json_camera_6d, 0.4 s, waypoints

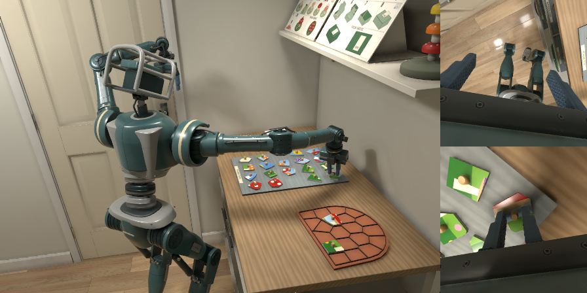R 512 114 1500, 19 80 57, 82 19 -53, 24. L -257 -298 1661, 7 89 44, 86 17 -48, 110. Base. Camera 834, -7 -89 -44
{"right": {"position": [0.512, 0.114, 1.500], "rotation": [0.534, -0.570, 0.625, 0.825, 0.188, -0.533], "gripper": 0.024}, "left": {"position": [-0.257, -0.298, 1.661], "rotation": [0.504, -0.415, 0.758, 0.860, 0.166, -0.482], "gripper": 0.110}, "base": [0.000, 0.000, 0.000]}

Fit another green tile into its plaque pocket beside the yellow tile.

{"right": {"position": [0.511, 0.114, 1.500], "rotation": [0.534, -0.570, 0.625, 0.825, 0.188, -0.534], "gripper": 0.000}, "left": {"position": [-0.258, -0.298, 1.661], "rotation": [0.504, -0.415, 0.758, 0.860, 0.166, -0.482], "gripper": 0.110}, "base": [0.000, 0.000, 0.000]}
